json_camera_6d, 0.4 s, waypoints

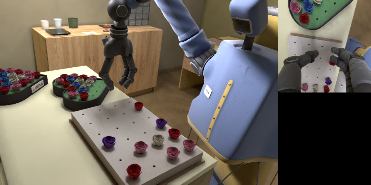R -80 -34 827, -6 88 47, 76 -26 60, 36, tips 0 -30 177, 15 28 178, -15 29 178. Base. Camera 1256, 8 -89 -44
{"arm": {"position": [-0.080, -0.034, 0.827], "rotation": [-0.649, -0.392, 0.652, 0.758, -0.261, 0.597], "gripper": 0.036, "thumb": [0.000, -0.030, 0.177], "index": [0.015, 0.028, 0.178], "middle": [-0.015, 0.029, 0.178]}, "base": [0.000, 0.000, 0.000]}

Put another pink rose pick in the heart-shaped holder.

{"arm": {"position": [0.000, 0.027, 0.719], "rotation": [-0.678, -0.372, 0.633, 0.732, -0.275, 0.623], "gripper": 0.036, "thumb": [0.000, -0.030, 0.177], "index": [0.015, 0.029, 0.178], "middle": [-0.015, 0.029, 0.178]}, "base": [0.000, 0.000, 0.000]}
